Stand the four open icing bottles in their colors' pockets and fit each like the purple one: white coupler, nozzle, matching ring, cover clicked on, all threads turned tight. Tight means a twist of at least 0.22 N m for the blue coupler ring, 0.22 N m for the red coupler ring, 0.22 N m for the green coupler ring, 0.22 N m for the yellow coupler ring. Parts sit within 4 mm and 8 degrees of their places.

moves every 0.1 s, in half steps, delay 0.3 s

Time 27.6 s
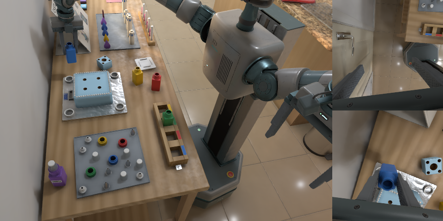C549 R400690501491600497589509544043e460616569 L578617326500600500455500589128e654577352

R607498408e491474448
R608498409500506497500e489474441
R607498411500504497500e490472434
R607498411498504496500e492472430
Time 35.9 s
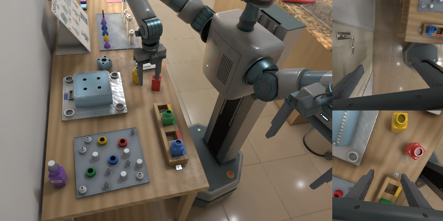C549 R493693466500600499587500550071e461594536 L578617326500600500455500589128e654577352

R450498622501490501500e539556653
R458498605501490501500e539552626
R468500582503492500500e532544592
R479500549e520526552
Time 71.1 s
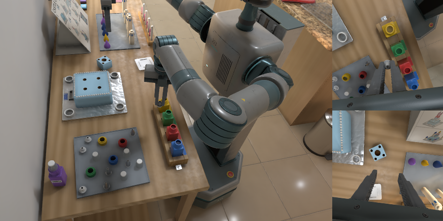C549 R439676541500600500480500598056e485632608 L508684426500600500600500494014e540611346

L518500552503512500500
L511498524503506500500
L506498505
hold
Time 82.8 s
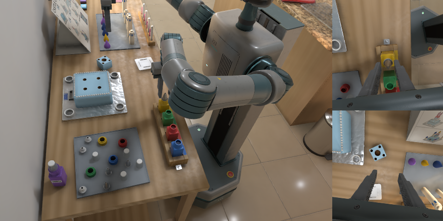C549 R439676541500600500480500598056e485632608 L512694447500600500595500530035e524609365

L401492425500452500500e519508471
L396498423500450500504e512516475
L396498423499450501500e505516483
L398500422499450501504e501518487
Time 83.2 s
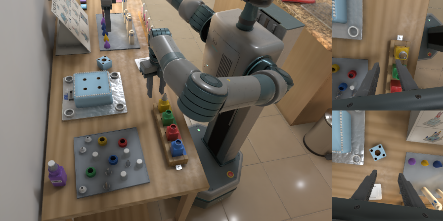C549 R439676541500600500480500598056e485632608 L500687437500600500587500550043e529606360

L398502422499450501500e496516496
L398506422499450501500e490518502
L396510423500452503500e485520508
L398518425499452501500
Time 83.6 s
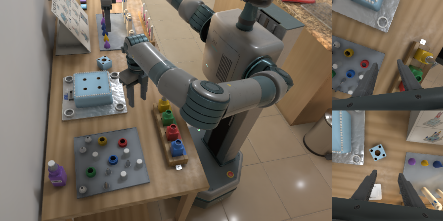C549 R439676541500600500480500598056e485632608 L480687423501600500566499575051e531609356

L402532429497450503500
L408550432497450503503
L421572441497450503500
L439590452499452501500e468558517
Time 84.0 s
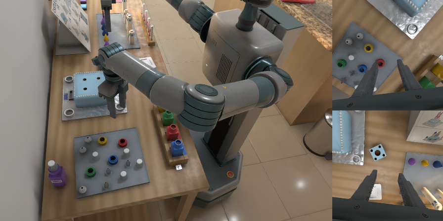C549 R439676541500600500480500598056e485632608 L462690410501600501542499591051e528613357

L462592470499458501500
L481580485500466503500
L496552496500480503500
L501526499500490503500
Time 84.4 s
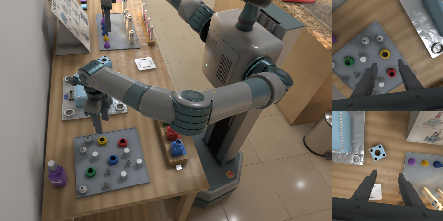C549 R439676541500600500480500598056e485632608 L451701402501600500518500598054e524620359

hold
L503500500
hold
hold
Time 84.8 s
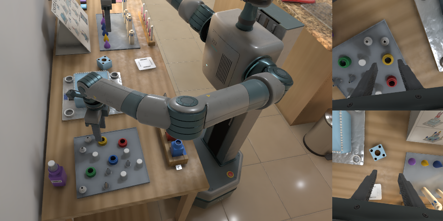C549 R439676541500600500480500598056e485632608 L449710401500600500506500600054e522625359

L503520500500500500496
L504544501
L504564501
L503564500e489536506
L503554500
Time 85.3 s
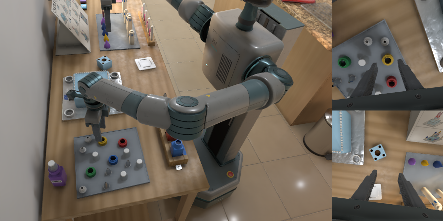C549 R439676541500600500480500598056e485632608 L449711401500600500505500600049e522626359

L503540500
L503524500
hold
hold
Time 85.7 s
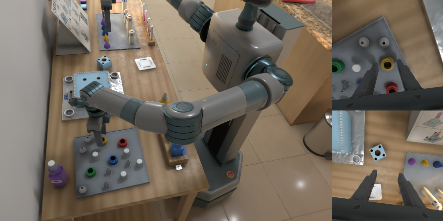C549 R439676541500600500480500598056e485632608 L449721401500600500505500600050e521632360

L504498498500500500460
L504498498500500500460
L503498500500500500460
L503498500500500500490
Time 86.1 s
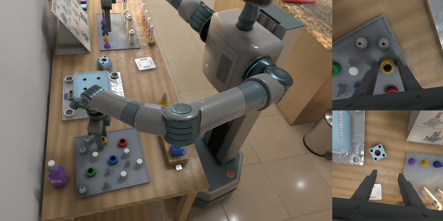C549 R439676541500600500480500598056e485632608 L449725401500600500505500600050e521633360

L503498500500500500490
L503498500500500500490
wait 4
L503472500
L503442500499498501500
L509410502499488501500
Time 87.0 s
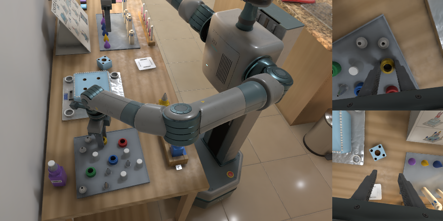C549 R439676541500600500480500598056e485632608 L449725401500600500505500600036e520634360

L519396509500478500500e513438501
L532394519500466500500e518428501
L544398529500458500500e521426501
L558410540500454500500e521432501
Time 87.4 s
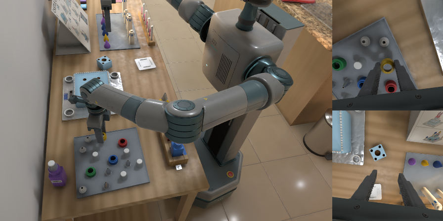C549 R439676541500600500480500598056e485632608 L450715402500600499502501600036e521629359

L568422547501454499500e525434499
L579436553501454499500
L584448556501452499500
L590458561501452499500
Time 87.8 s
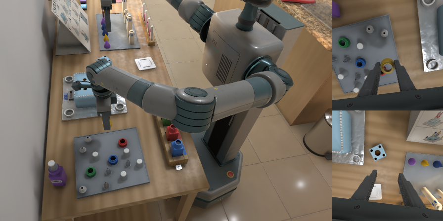C549 R439676541500600500480500598056e485632608 L457699407499600499478501598036e526616359

L592466563501452499500e522446509
L593474564501452499500e520446513
L595480566501452499500e518446519
L596486564501452499500e515450522
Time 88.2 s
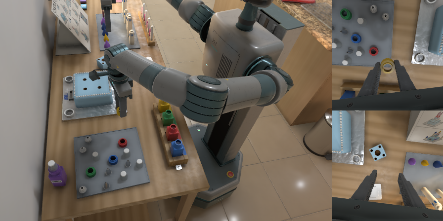C549 R439676541500600500480500598056e485632608 L473689418499600499449500586036e532603359

L596488564501454499500
L595492566501454499500
L595494566501452499500
L596496567501452499500
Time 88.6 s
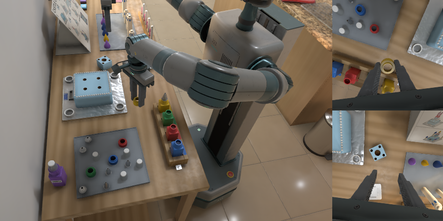C549 R439676541500600500480500598056e485632608 L486687428500600499429500571036e534596361

L593498564500454500500e508446551
L584500556500458500500e506452549
L570500545501466499500e506460544
L545498528501478499500e502478527
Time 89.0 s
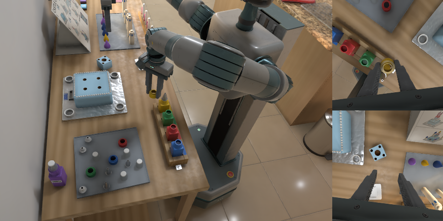C549 R439676541500600500480500598056e485632608 L502686439500600499413500549036e536587367

hold
hold
hold
hold
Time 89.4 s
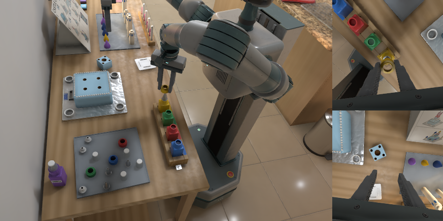C549 R439676541500600500480500598056e485632608 L512686446500600499405500532036e538579375

hold
L503524500
L504548498
L504564498
L504562498
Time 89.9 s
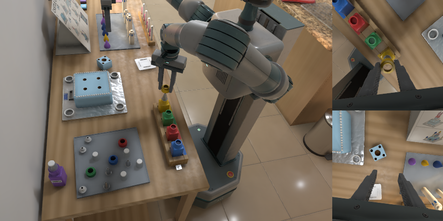C549 R439676541500600500480500598056e485632608 L513686446500600500405500531036e538579376

L503552500
L504540498501508501500
L503524500501544501500
L503512500500584500500e482536481
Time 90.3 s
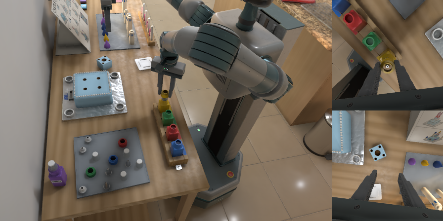C549 R439676541500600500480500598056e485632608 L513696446501600499405501532036e532584378

L503504500500616500500e483542477
L503504500500630500500
L503504500500634500500
L503504500500634500500
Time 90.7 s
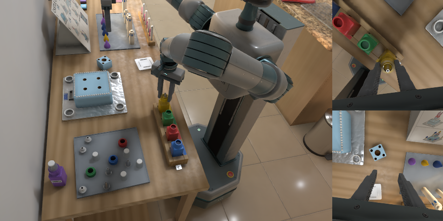C549 R439676541500600500480500598056e485632608 L513700446500600500413500550036e530588376

L503504500500634500500e483548477
L503504500500634500500
L503504500500634500500
L503504500500636500500e487544482
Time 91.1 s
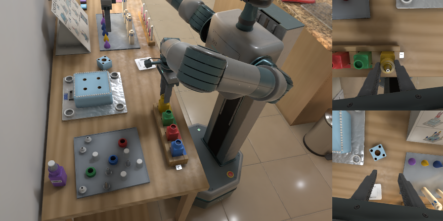C549 R439676541500600500480500598056e485632608 L513700446500600500472500596036e528595372

L503504500500636500500
L503504500500636500500
L503504500500634500500e488540486
L503504500500634500500
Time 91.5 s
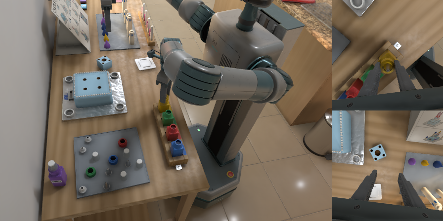C549 R439676541500600500480500598056e485632608 L513700446500600500547500588036e526602368

L503504500500634500500
L503504500500634500500
L503504500500634500500e491536492
L503504500501634499500
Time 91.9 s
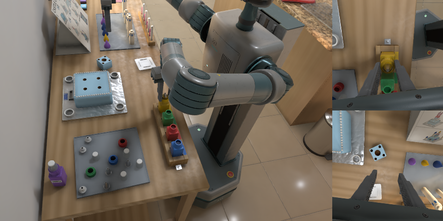C549 R439676541500600500480500598056e485632608 L513700446500600500596500529036e524608366

L503504500501636499500
L503504500501636499500e493538490
L503504500500636500500
L503504500500634500500
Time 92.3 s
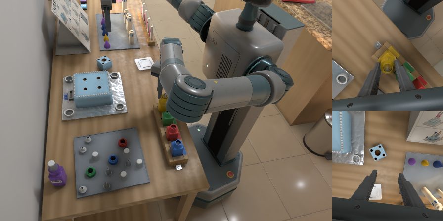C549 R439676541500600500480500598056e485632608 L513700446500600500588500453036e523614364

L503504500500634500500e493532496
L503504500501634499500
L503504500501636499500
L503504500501636499500
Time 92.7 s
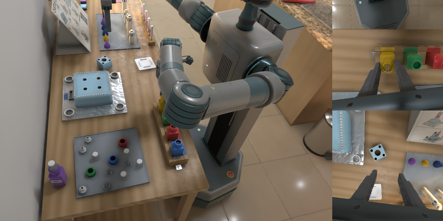C549 R439676541500600500480500598056e485632608 L513701446500600500529500404036e521619363

L503504500500634500500e494532495
L503504500500628500500
L503504500500592500500
hold
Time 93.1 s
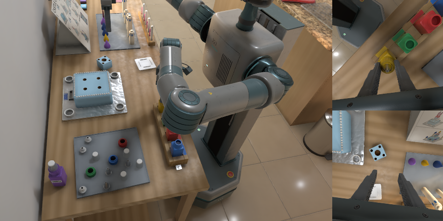C549 R439676541500600500480500598056e485632608 L513701446500600500453500412036e521624363

hold
hold
hold
L503502500501502499511
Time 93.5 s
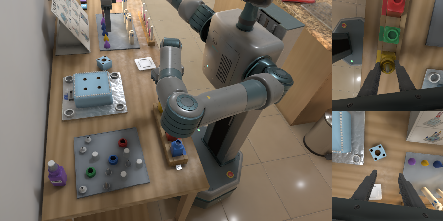C549 R439676541500600500480500598056e485632608 L513701446500600499413500451036e520627362

hold
L503500500500500500500
hold
L504498498500492500500
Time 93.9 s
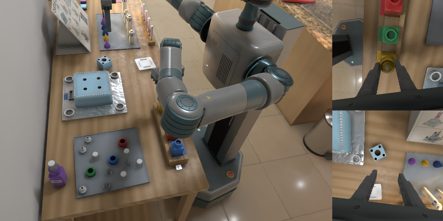C549 R439676541500600500480500598056e485632608 L513701446500600500411500454047e520628362

L504498498500456500500
L501500499500412500500e504480498
L501498499500380500500
L503498500499366501500
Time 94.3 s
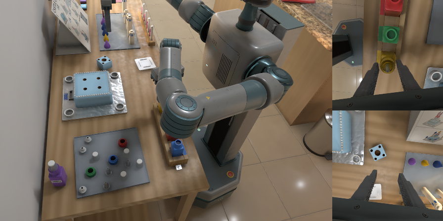C549 R439676541500600500480500598056e485632608 L513701446500600500412500453047e520628362

L503498500499364501500
L503500500499364501500
L503498500501362501500e507474501
L503498500501362501500
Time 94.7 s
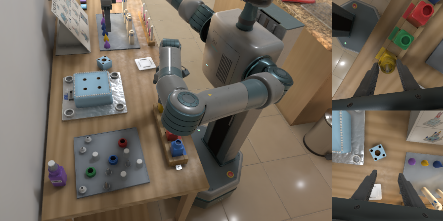C549 R439676541500600500480500598056e485632608 L513701446501600500462500407047e521623363

L503498500501362501500
L503498500500362500500e505470507
L501498499500362500500
L501498499500362500500
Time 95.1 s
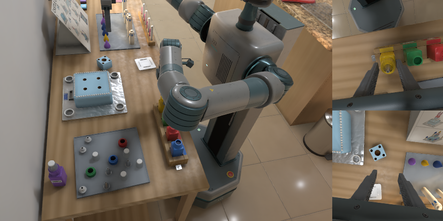C549 R439676541500600500480500598056e485632608 L513701446500600500541500409047e522618363

L504500498500364500500e506470508
L504500498500364500500
L504498498500364500500
L503498500500362500500e508466512
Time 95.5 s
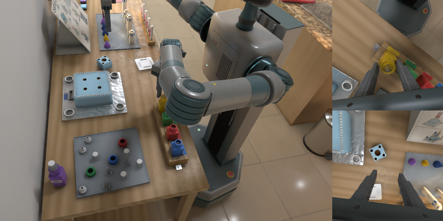C549 R439676541500600500480500598056e485632608 L513701446500600500590500457047e522614364

L503498500500362500500
L501498499500362500500
L503498500500362500500e508464515
L501498499500362500500
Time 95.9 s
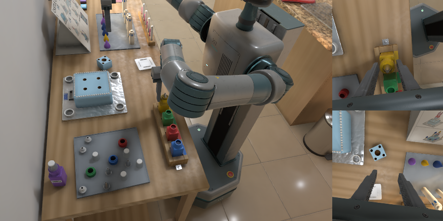C549 R439676541500600500480500598056e485632608 L513701446500600500594500535047e524609366

L503498500500362500500
L503498500500362500500e509462519
L504498498500364500500
L503498500501364501500
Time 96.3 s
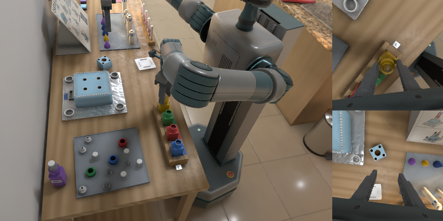C549 R439676541500600500480500598056e485632608 L513701446500600500540500592047e525602369

L501498499501364501500e512458525
L504500498500370500500
L503498500500406500500
R503498500
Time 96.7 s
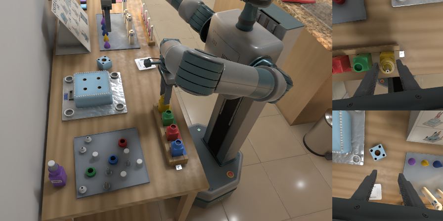C549 R439676541500600500480500598056e485632608 L513701446500600500462500592047e527595372

L501498499
L503500497500496500460
L503500497500500500460
L503498500500500500460
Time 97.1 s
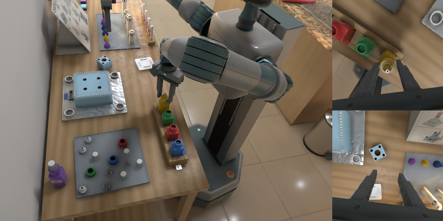C549 R439676541500600500480500598056e485632608 L513701447500600500416500555047e529590376

L503498500
L503498500500508500500
L503498500500544500500
L503500500500586500500
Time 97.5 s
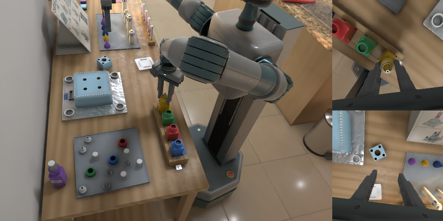C549 R439676541500600500480500598056e485632608 L513701446500600500415500553036e529590376

L503500500500616500500e486540476
L503500500503628500500
L503500500501632499500
L503500500500634500500e488544478
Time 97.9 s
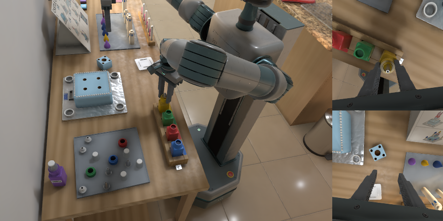C549 R439676541500600500480500598056e485632608 L513701446500600499435501576036e528592374

L503500500500634500500
L503500500501634501500
L503500500501634501500e491540481
L503500500503634500500
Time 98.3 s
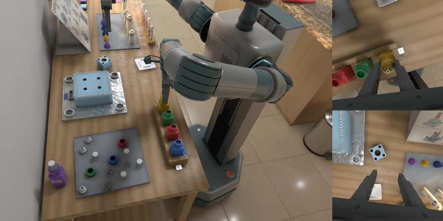C549 R439676541500600500480500598056e485632608 L513701446500600499516501599036e526601370

L501500501500634500500
L501500501500634500500e490536491
L504500501500634500500
L503500500500634500500
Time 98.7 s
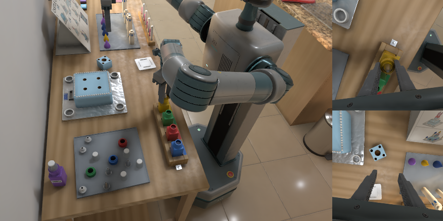C549 R439676541500600500480500598056e485632608 L513701446500600500575500567036e525605367

L503500500500634500500
L503500500501634499500e494534489
L503500500501634499500
L503500500503634500500
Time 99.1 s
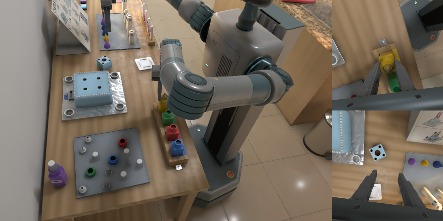C549 R439676541500600500480500598056e485632608 L513701446500600500600500494036e523611365

L503500500501634501500
L503500500501634501500e495530493
L503500500501634501500
L503500500500634500500
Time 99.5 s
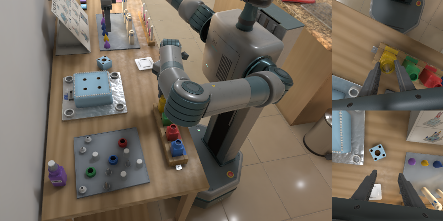C549 R439676541500600500480500598056e485632608 L513702446501600500567499426036e522617364

L503500500500634500500
L503500500501634499500e496526496
L503500500501634499500
L504500501501634499500
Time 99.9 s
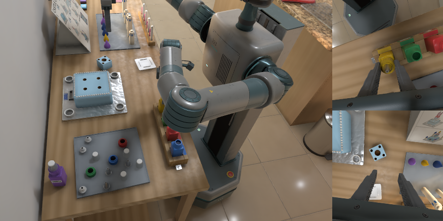C549 R439676541500600500480500598056e485632608 L513702446500600499495499400036e521621363

L504500501501634501500
L504500501500626500500
L504500501501590499500
L503500500501548499500
